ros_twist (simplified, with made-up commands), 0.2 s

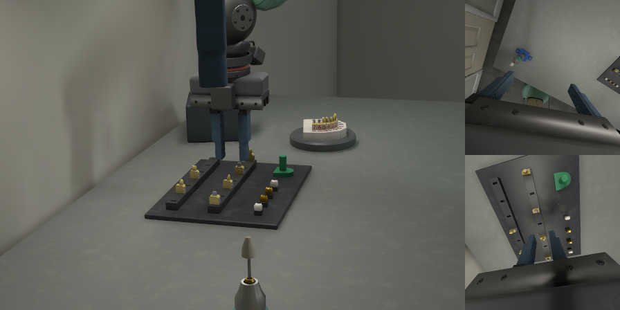R 761 -434 74, -1 -1 -100, -96 29 0, 27. L 774 72 318, 0 0 -100, 0 -100 0, 110. Base. Camera 762 699 437, 0 -95 -31, -100 1 -4

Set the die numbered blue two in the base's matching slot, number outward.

right_twist: {linear: {x: 0.026, y: 0.033, z: -0.039}, angular: {x: 0.03, y: 0.02, z: -0.02}}
right_gripper: {position: 0.027}
left_twist: {linear: {x: -0.002, y: 0.000, z: 0.001}, angular: {x: 0.00, y: 0.00, z: 0.00}}
left_gripper: {position: 0.110}
cmd_vel: {linear: {x: 0.000, y: 0.000}, angular: {z: 0.00}}
